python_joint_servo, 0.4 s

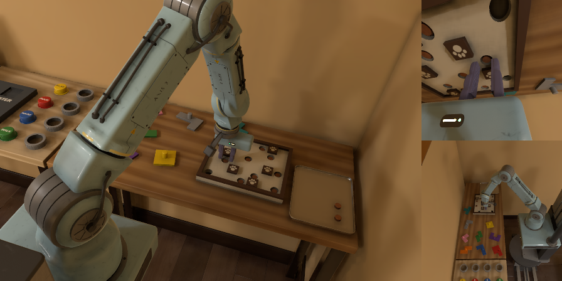R joints 27 42 5 114 -14 28 -23, 491 -184 40, 1 1 -100, 2 100 1, 22. Torso joints 525. Base. Camera -249 -307 726, 74 16 -65, 28 -96 7
arm.servo_j([0.473, 0.735, 0.086, 1.988, -0.238, 0.484, -0.407])
arm.gripper.move(0.022)
torso.move(0.525)
base.move(0.000, 0.000, 0.000)

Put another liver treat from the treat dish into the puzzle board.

arm.servo_j([0.542, 0.727, 0.043, 1.923, -0.183, 0.563, -0.356])
arm.gripper.move(0.028)
